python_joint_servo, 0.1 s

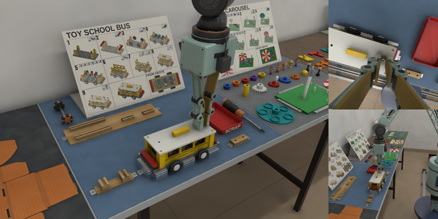R joints 56 29 114 0 37 24, 412 -554 108, 0 0 -100, -98 -18 0, 13. Torso joints 22. Base. Camera 860 -19 579, -44 -72 -54, -86 51 2
arm.servo_j([0.969, 0.506, 1.994, 0.006, 0.638, 0.411])
arm.gripper.move(0.013)
torso.move(0.022)
base.move(0.000, 0.000, 0.000)

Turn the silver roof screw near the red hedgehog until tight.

arm.servo_j([0.969, 0.507, 1.993, 0.007, 0.641, 0.044])
